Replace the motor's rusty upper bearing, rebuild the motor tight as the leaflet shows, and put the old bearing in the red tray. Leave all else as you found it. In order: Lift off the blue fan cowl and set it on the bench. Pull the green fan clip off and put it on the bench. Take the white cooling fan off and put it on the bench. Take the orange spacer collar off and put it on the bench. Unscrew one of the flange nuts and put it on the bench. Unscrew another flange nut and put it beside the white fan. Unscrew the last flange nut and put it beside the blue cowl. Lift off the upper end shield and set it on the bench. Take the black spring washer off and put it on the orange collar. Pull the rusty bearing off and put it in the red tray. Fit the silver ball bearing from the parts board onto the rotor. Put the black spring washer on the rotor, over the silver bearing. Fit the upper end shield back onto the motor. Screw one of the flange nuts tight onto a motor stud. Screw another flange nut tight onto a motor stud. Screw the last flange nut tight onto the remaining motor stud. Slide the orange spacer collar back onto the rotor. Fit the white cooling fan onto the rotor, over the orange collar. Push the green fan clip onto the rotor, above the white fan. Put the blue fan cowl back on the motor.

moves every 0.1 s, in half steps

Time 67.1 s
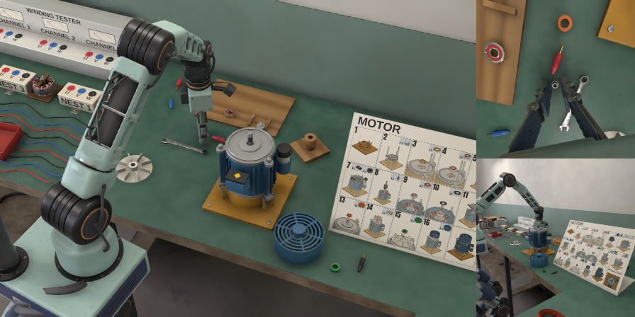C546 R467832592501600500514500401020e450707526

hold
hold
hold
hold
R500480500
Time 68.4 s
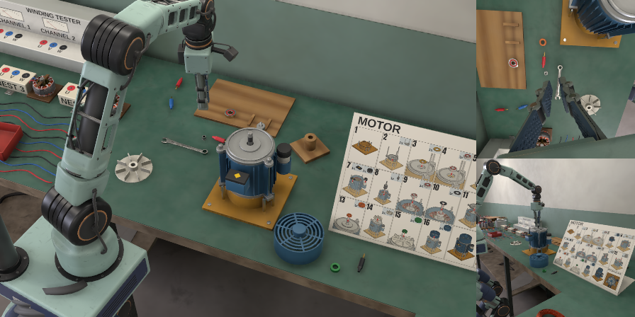C546 R471789580500600501489501401017e439690505

R525432407499552502500
R530452393499560502500
R531472387497564501500
R533488384497568501500
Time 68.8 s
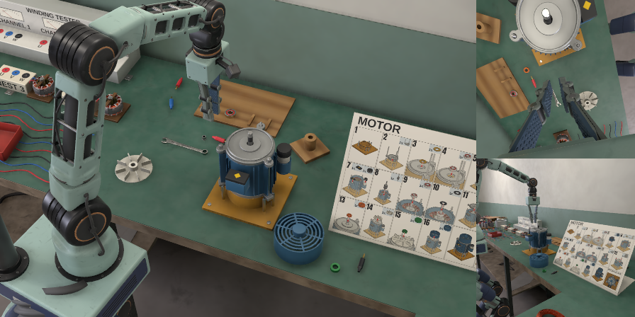C546 R478780557500600501446501416017e429683490

R531498387497564501500
R524514413497550501500
R516526445498532499500
R507530474498516499500
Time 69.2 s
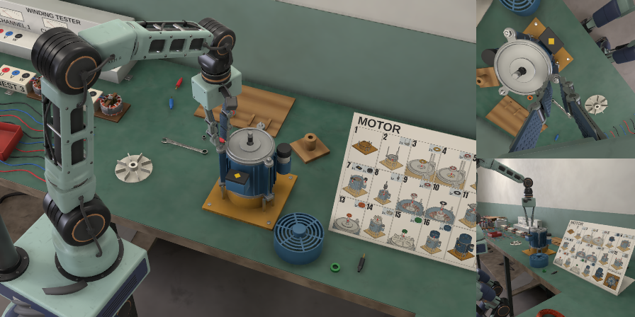C546 R482783540500600501422501438017e423681483

R502526492
R500516500
hold
hold
hold
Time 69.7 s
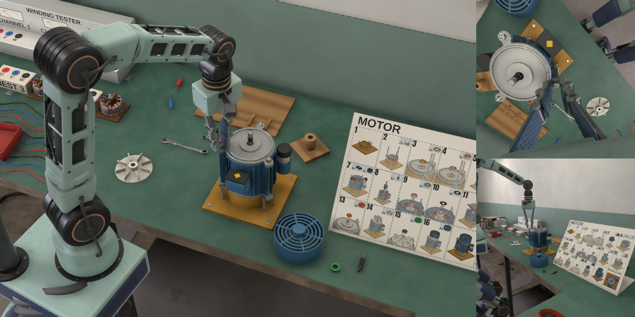C546 R482786540500600501421501439017e424681483

hold
R499500502
hold
R500500500500500500483
R500500500
